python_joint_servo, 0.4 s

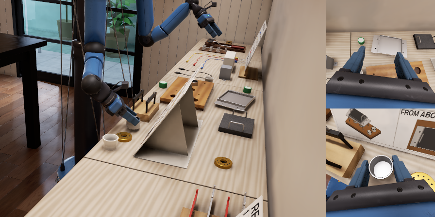R joints 56 -2 89 50 -93 84, 401 -386 46, 58 50 -64, 65 -76 -1, 54. L joints 24 1 140 22 -94 162, 497 314 321, 76 -6 -64, -8 -100 0, 70. Torso joints 801. Base. Camera 976 -1450 603, -36 85 -38, 90 43 10
right.servo_j([0.974, -0.034, 1.559, 0.866, -1.625, 1.472])
right.gripper.move(0.054)
left.servo_j([0.424, 0.009, 2.445, 0.377, -1.642, 2.830])
left.gripper.move(0.070)
torso.move(0.801)
base.move(0.000, 0.000, 0.000)

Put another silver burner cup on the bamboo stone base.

right.servo_j([0.937, -0.053, 1.768, 0.881, -1.713, 1.649])
right.gripper.move(0.045)
